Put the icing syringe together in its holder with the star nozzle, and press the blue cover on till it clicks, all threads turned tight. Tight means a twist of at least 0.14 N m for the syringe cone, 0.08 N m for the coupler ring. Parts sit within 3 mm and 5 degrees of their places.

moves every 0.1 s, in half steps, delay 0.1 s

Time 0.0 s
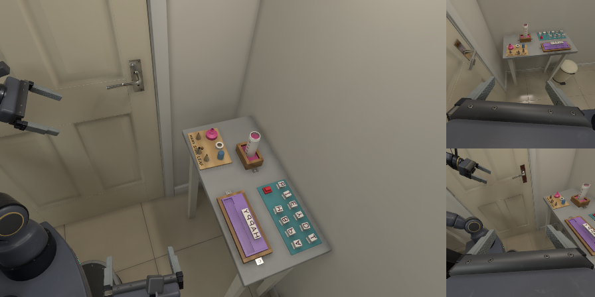C552 R474657298471546584596514525110e418631220 L405654389574562525523511403110e321641312

hold
R500494500 L500494500
R500482500e500482500 L500482500e500482500
R498464501e500464500 L500464500e500464500
R498450501e500454500 L500450500e500452500
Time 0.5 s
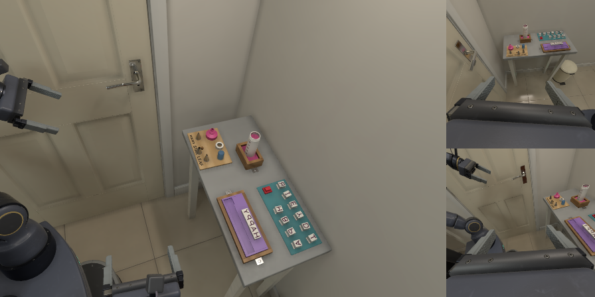C552 R474653298471546584596514525110e418627220 L405650389574562525523511403110e321637312

R500446500e500454500 L500446500e501454502
R500450500e500456500 L500452500e501456502
R500456500e500456500 L498456501e500456500
R500458500e500456500 L498458501e499456498
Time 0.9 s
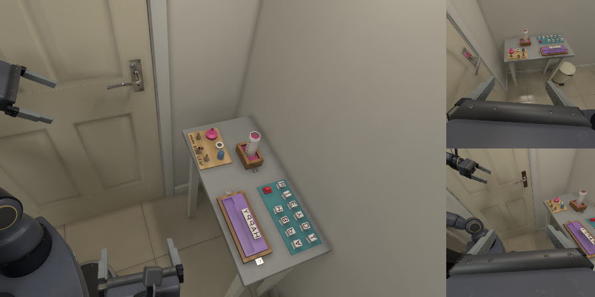C552 R474643298471546584596514525110e418618220 L405640389574562524523511403110e321628312

R500466500e500456500 L500464500e499458498
R500482500e500470500 L500482500e496472497
hold
hold
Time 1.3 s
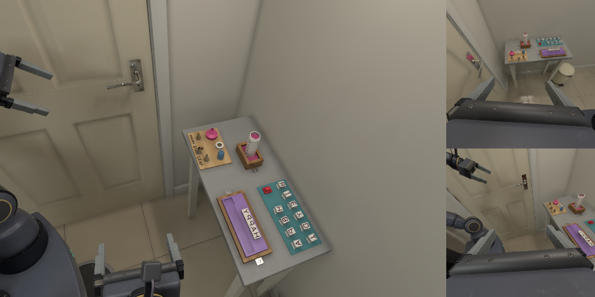C552 R474639298471546584596514525110e418612220 L405636389574562524523511403110e321622312

hold
hold
L500498500
R498498501 B504500494
B511501482
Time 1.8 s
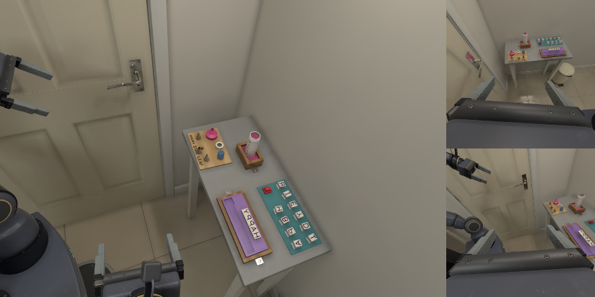C552 R474639298471546584596514525110e418612220 L405635389574562524523511403110e321622312

B521501466
B530501451
B537500440
B542500432
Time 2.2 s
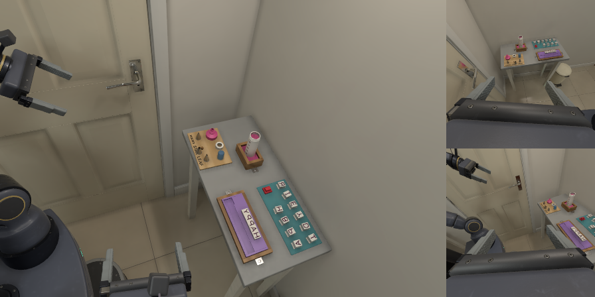C552 R482639293480546587598514515110e419612222 L423635390577562516512511401110e334622325

B547500424
B546501424
B545501427
B542500432
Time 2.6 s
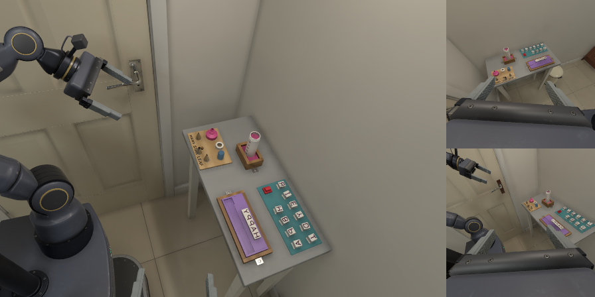C552 R498639281499546589599514494110e420612225 L460636389578562500491511401110e359622343

B537500440
B528500453
B520501467
B510501484
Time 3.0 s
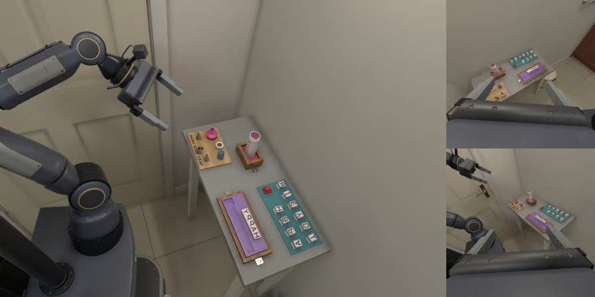C552 R507639270513546588597514478110e422612226 L487636382577562488476511404110e378622352

hold
hold
hold
hold
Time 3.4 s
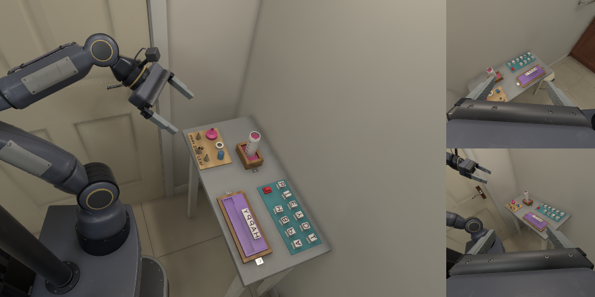C552 R507639268515546588596514477110e422612226 L489635381577562486474511404110e379622353

L503506507501500503500
L504514515501500506496
L510528528503500509500
L515540542503500514491
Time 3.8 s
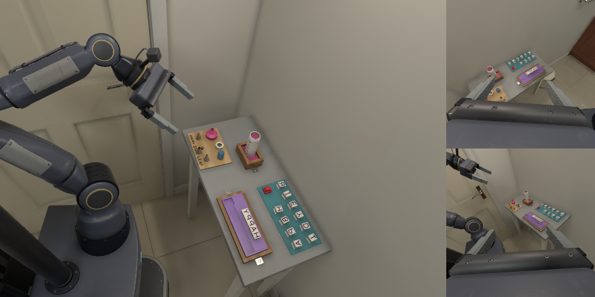C552 R508639268515546588596514477110e422612226 L490637383575564487474511404110e381621354

L519556557504502519500
L524566567506502523495
L527574574507500525500
L527576577506500526495
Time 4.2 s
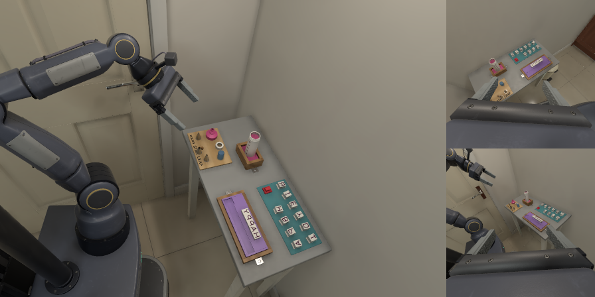C552 R508639268515546588596514477110e422612226 L494649394566575488471510405096e392614361

L524576577506502526500
L524576577506502526495
L526576579506500526500
L526576579507500529494
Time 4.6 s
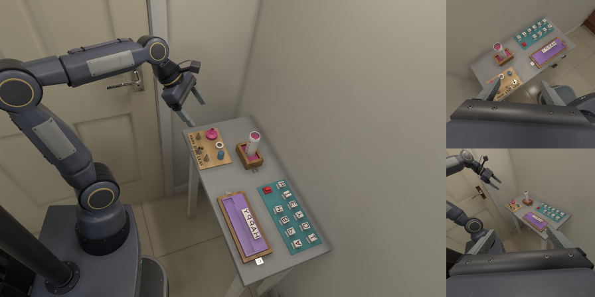C552 R508639268515546588596514477110e422612226 L500665410550586491469508405086e409610372

L525576576508502527500
L524578577506502526495
L522576574506500526500
L522578571506500526495
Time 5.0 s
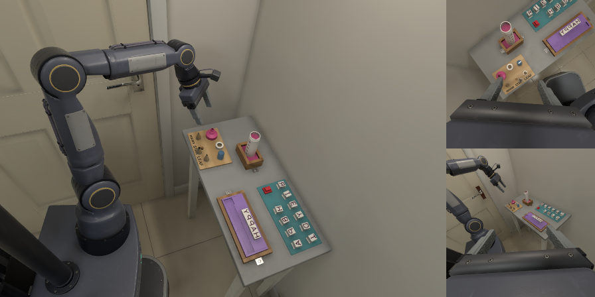C552 R508639269515546588596514477110e422612226 L505681426533594494466505406075e428611385

L521580568506502526500
L519582567506502526495
L518580561506502523500
L517578556506502523500
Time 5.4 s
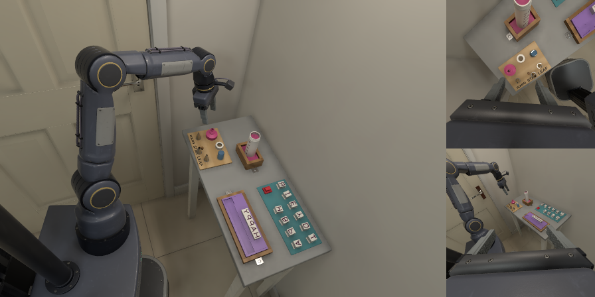C552 R508639269515546588596514477110e422612226 L510698440514599497464502407065e446618396

L513570545505502518500
L508562535504500515500
L504546522
L502534511502500504497
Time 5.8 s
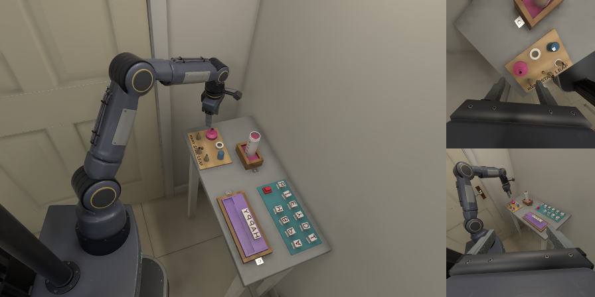C552 R508639269515546588596514477110e422612226 L512712449501600499463500407065e457626402

L499520504
L498510499
L498502499
hold
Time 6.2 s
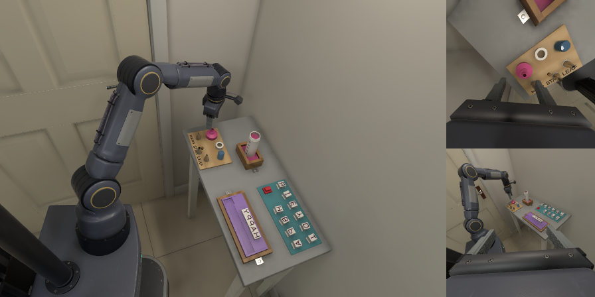C552 R508639269514546588596514477110e422612226 L513717450500600500463500407062e458627403

hold
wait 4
L497498498
L495496497
hold
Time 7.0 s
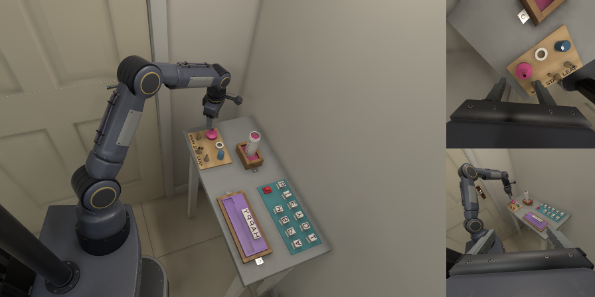C552 R508639269514546588596514477110e422612226 L513717450500600500463500407062e458627403

hold
hold
L501510496
L501524491500500500497
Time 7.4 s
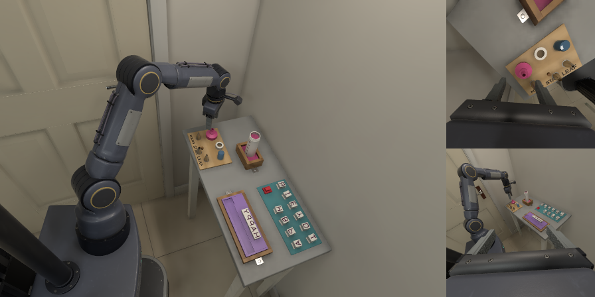C552 R508639269514546588596514477110e422612226 L513717450500600500463500407062e458627403

L504546488
L504562488
L501564491
L499554494
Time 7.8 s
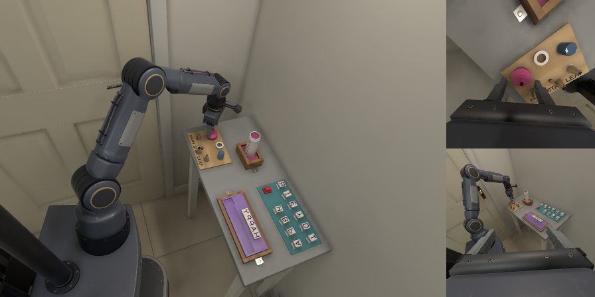C552 R508639269514546588596514477110e422612226 L513728448500600500463500407059e462630405

L499534497
L499518497
hold
hold
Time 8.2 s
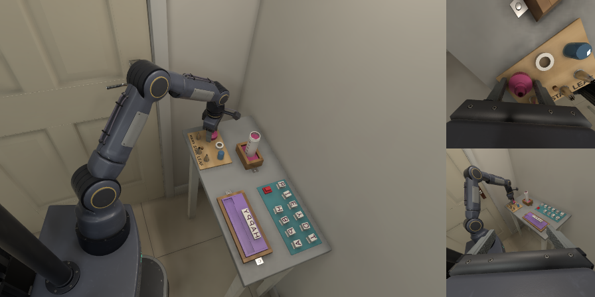C552 R508639269514546588596514477110e422612226 L514734448500600500463500407059e463632406

hold
L498498499500500500485
hold
hold
hold
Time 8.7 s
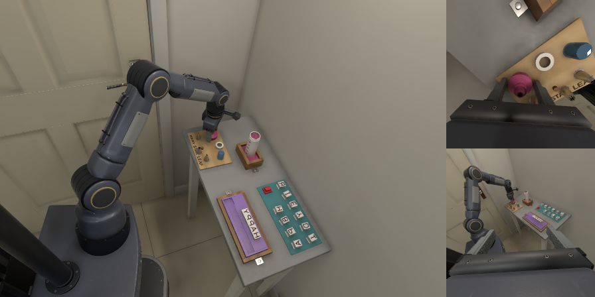C552 R508639269514546588596514477110e422612226 L513734448500600500463500407048e463632406

hold
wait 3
L498488499
L498476499
L505456496500498500500
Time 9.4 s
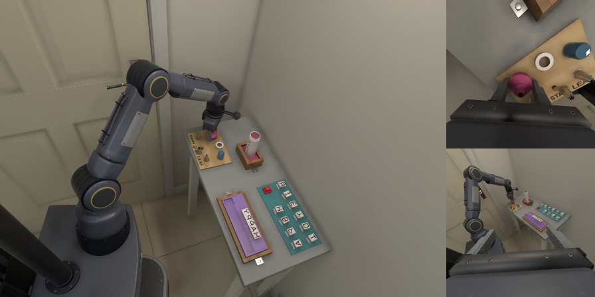C552 R508639269514546588596514477110e422612226 L514732448500600500463500407048e463631405

L511442491500494500500
L525426481500488500500
L535420473500482500500
L548418465500478500500
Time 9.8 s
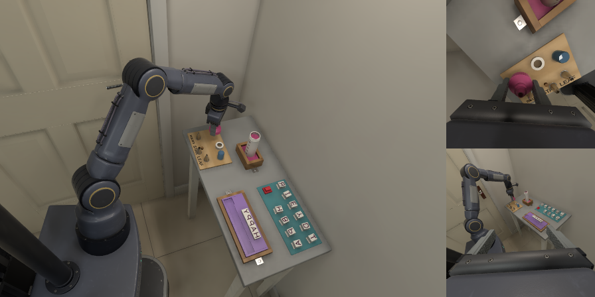C552 R508639269514546588596514477110e422612226 L519718444500600500471500404048e462627401

L556418461500474500500
L561416457500472500500e516496480
L561420454500472500500
L563426454500472500500
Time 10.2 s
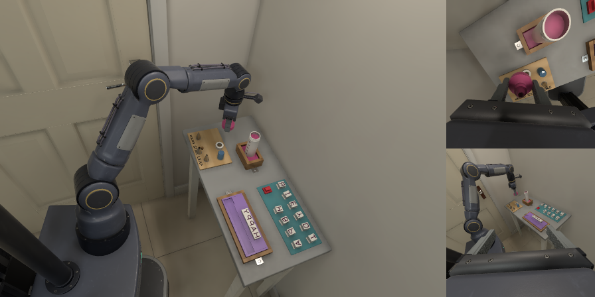C552 R508639269514546588596514477110e422612226 L531701436500600500489500401048e465626396

L566438453500472500500
L568458454500474500500
L562476455500478500500
L548494465500484500500
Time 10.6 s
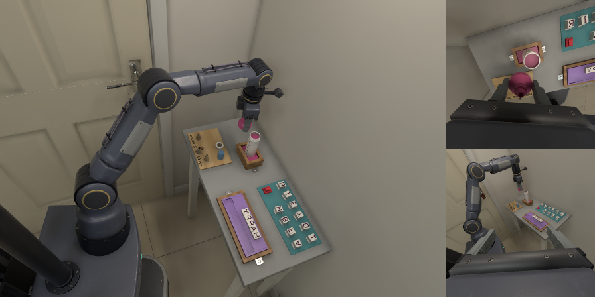C552 R508639269515546588596514477110e422612226 L544692427499600500508500400048e474629392

L533502477501488498500
L516506487
L506504495
hold
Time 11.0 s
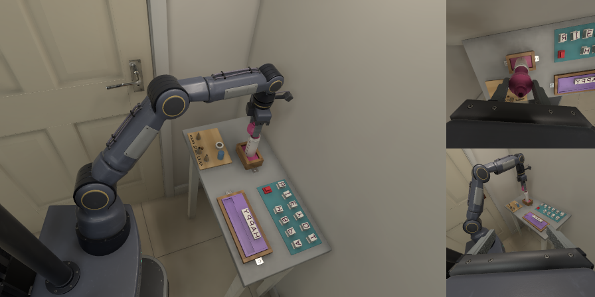C552 R508639269514546588596514477110e422612226 L549693423500600500513500401048e478631391

hold
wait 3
L500502500
L504508501
L510516500
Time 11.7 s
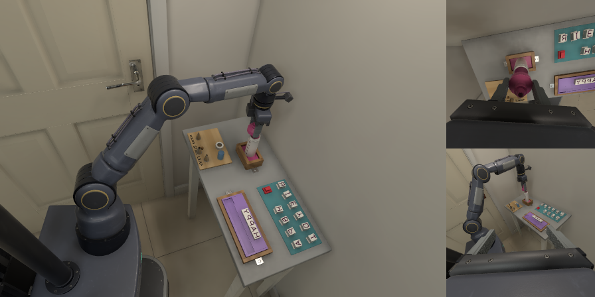C552 R508639269514546588596514477110e422612226 L550694424500600500513500401048e479632391

L512524501
L509524501
L504522501
L501516498
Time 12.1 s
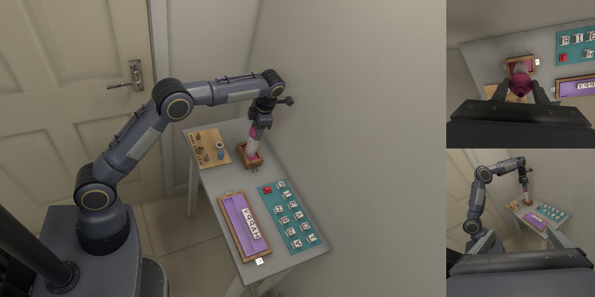C552 R508639269514546588596514477110e422612226 L552699424500600500513500401048e481634391

L500512500
L498506499
L498504499
hold
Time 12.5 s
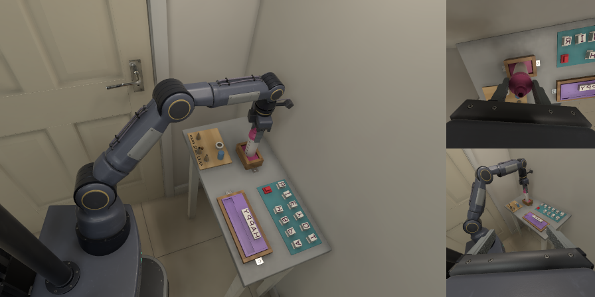C552 R508639269514546588596514477110e422612226 L552701424500600500513500401048e481634391

hold
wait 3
L498500499498530499500
L498500499500562500500
L498500499500590500500
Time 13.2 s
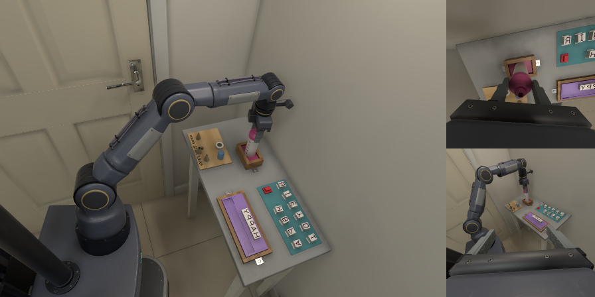C552 R508639269514546588596514477110e422612226 L552701424500600500500500400048e481635392

L497500501500606500500
L497500501498616499500
L497500501500616500500
L498500499500616500500e494508520
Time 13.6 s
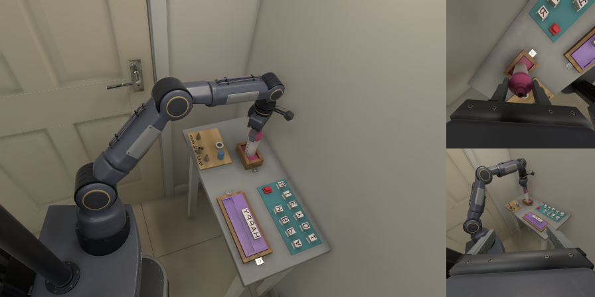C552 R508639269514546588596514477110e422612226 L552701424500600500432500427048e480635395

L500500500500614500500
L500500500500618500500
L498500499500618500500
L498500499500616500500
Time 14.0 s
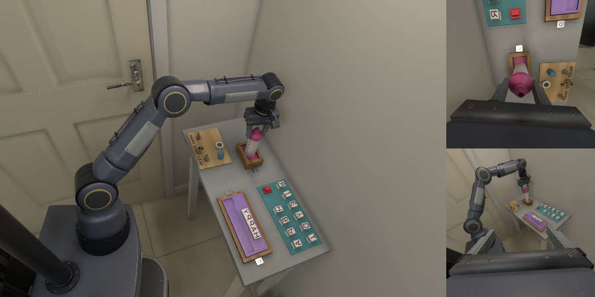C552 R508639269514546588596514477110e422612226 L552701424500600500400500499048e478637398

L498500499500616500500
L500500500500614500500
L498500499500614500500
L498500499500618500500
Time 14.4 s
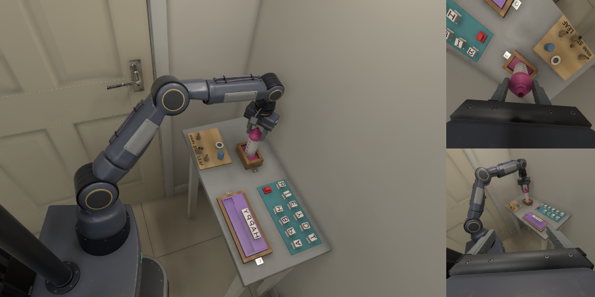C552 R508639269514546588596514477110e422612226 L552701424500600500431500572048e478638400

L497500501500616500500e494512520
L498500499500618500500
L498500499500618500500
L498500499500618500500
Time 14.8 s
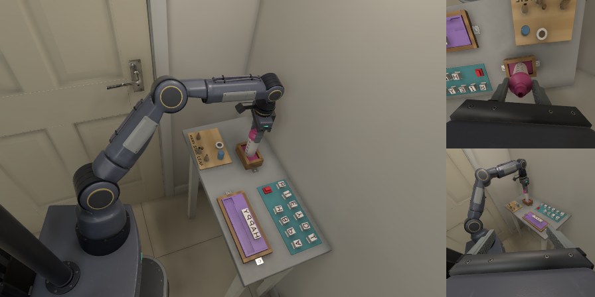C552 R508639269514546588596514477110e422612226 L552701424500600500506500600048e476640403

L498500499500616500500
L498500499500616500500
L498500499500616500500
L498500499500618500500
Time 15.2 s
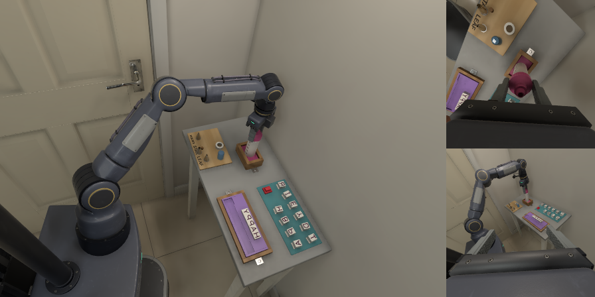C552 R508639269514546588596514477110e422612226 L552701424500600500577500564048e476641405

L498500499500616500500
L497500501500616500500
L497500501500616500500e499516516
L497500501500616500500
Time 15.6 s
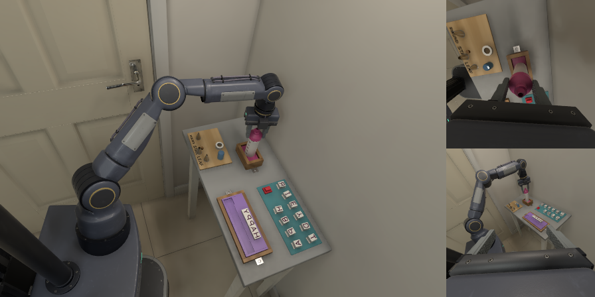C552 R508639269514546588596514477110e422612226 L552702424500600500599500486048e475643408

L498500499500612500500
L498498499500602500500
L498498499500582500510
L497498501500548500508
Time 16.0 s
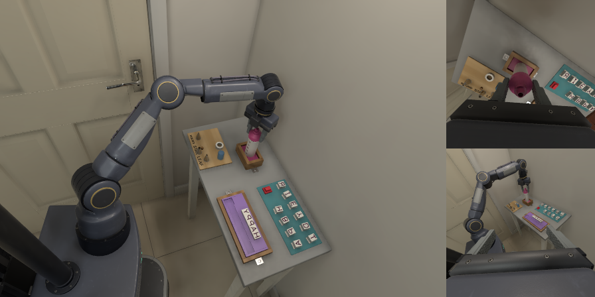C552 R508639269514546588596514477110e422612226 L552702424500600500564500423048e475645410

L498498499
hold
hold
hold
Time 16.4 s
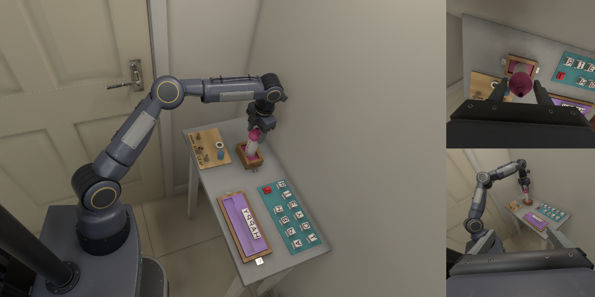C552 R508639269514546588596514477110e422612226 L552702424500600500552500415056e475645410

hold
hold
L498498499500472500500
L498498499500442500500
L498498499500412500500
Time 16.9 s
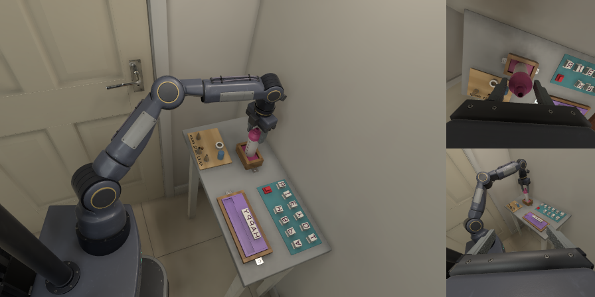C552 R508639269514546588596514477110e422612226 L552702424500600500567500426056e475645409

L497498501500398500500
L497498501501390498500
L498498499501390498500e501494496
L498498499500390500500
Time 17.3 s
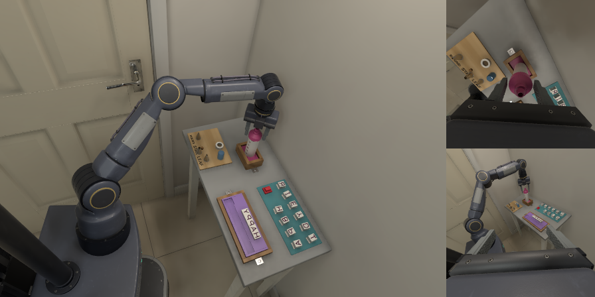C552 R508639269514546588596514477110e422612226 L552702424500600500600500491056e475643407

L498500499500388500500
L498498499500390500500
L498498499500390500500
L499498502500390500500
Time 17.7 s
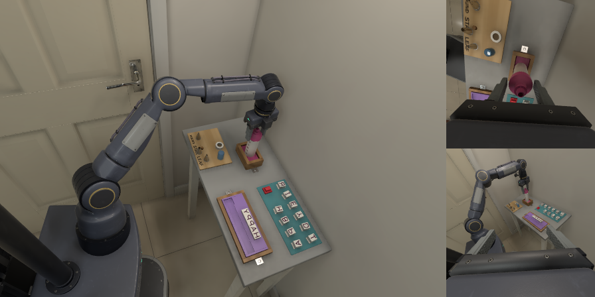C552 R508639269514546588596514477110e422612226 L552702424500600500576500565056e476641405

L498498499500388500500
L498498499501388498500
L498498499500388500500
L498498499500390500500e503496495
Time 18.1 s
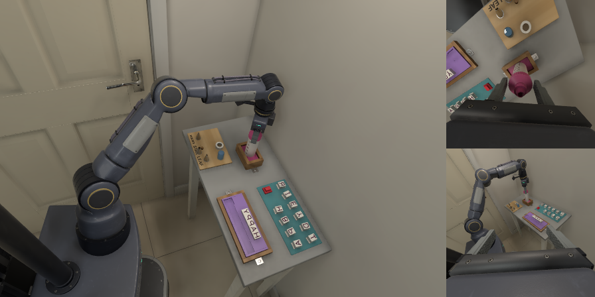C552 R508639269514546588596514477110e422612226 L552702424500600500508500600056e477639403

L498498499500388500500
L497500498500388500500
L498500499500390500500
L498498499501388498500
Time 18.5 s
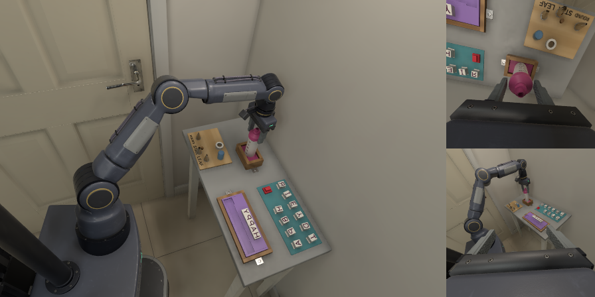C552 R508639269514546588596514477110e422612226 L552702424500600500435500576056e478638401

L497498501501390498500
L498496499500390500500
L498498499500390500500
L498498499500390500500
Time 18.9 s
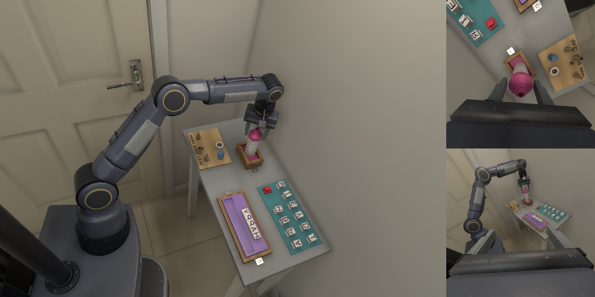C552 R508639269514546588596514477110e422612226 L552702424500600500400500507056e479636398

L497498501500390500500
L498498499501386498500e504498491
L498500499501390498500
L498498499500406500500
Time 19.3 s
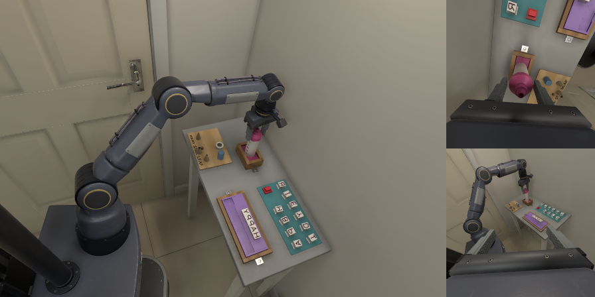C552 R508639269514546588596514477110e422612226 L552702424500600500424500435056e479636395

L497498501500424500500
L497498501500454500500
L498498499
hold
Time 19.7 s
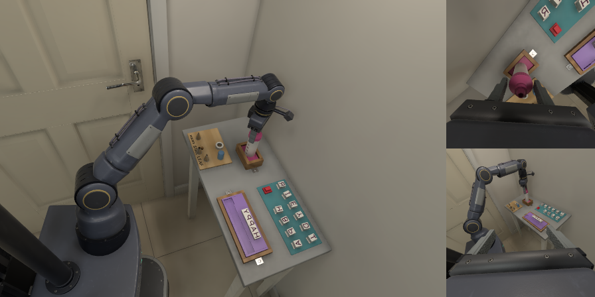C552 R508639269514546588596514477110e422612226 L552702424500600500452500412056e480635394

L498500499500500500488
hold
hold
hold
hold
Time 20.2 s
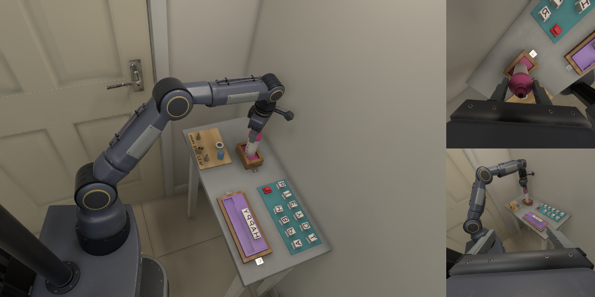C552 R508639269514546588596514477110e422612226 L552702424500600500452500412048e480635394

hold
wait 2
L498498499500528500500
L498498499500560500500
L497498501500586500500
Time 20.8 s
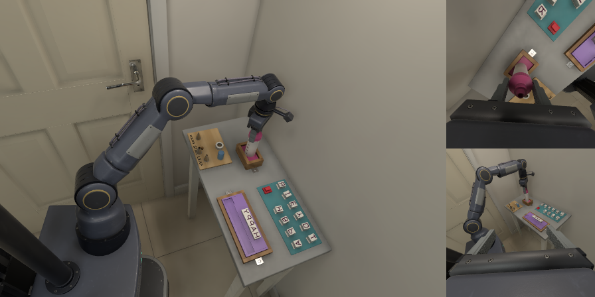C552 R508639269514546588596514477110e422612226 L552702424500600500436500424048e480636395

L497498501500600500500
L497498501500610500500
L498498499500612500500
L498498499500612500500
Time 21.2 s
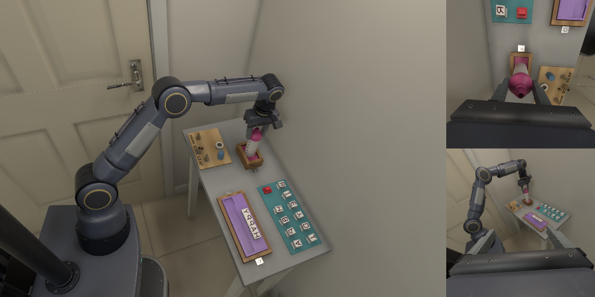C552 R508639269514546588596514477110e422612226 L552702424500600500401500487048e479636397

L498498499500612500500e495508518
L498498499500610500500
L497498501500610500500
L498500499500612500500
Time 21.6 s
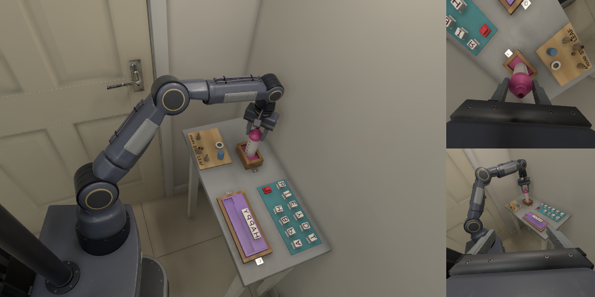C552 R508639269514546588596514477110e422612226 L552702424500600500421500561048e478638400

L498500499500610500500
L498498499500612500500
L497498501500614500500
L497498501500610500500
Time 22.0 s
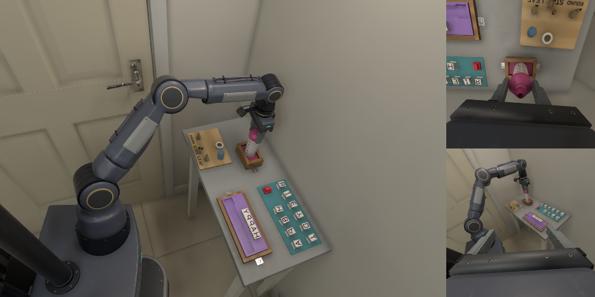C552 R508639269514546588596514477110e422612226 L552702424500600500487500599048e477639402

L498498499500612500500
L498498499500612500500e497514515
L498498499500612500500
L498500499500614500500
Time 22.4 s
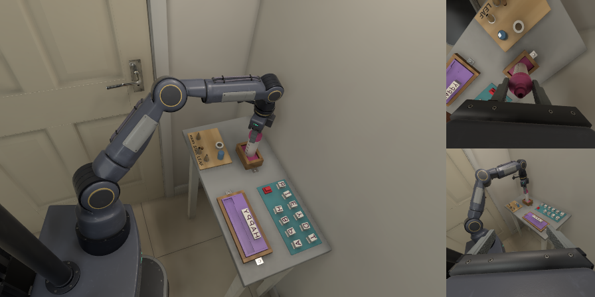C552 R508639269514546588596514477110e422612226 L552702424500600500561501579048e476641405

L498498499501612498500
L498498499501614498500
L498498499500614500500
L500498500500612500500
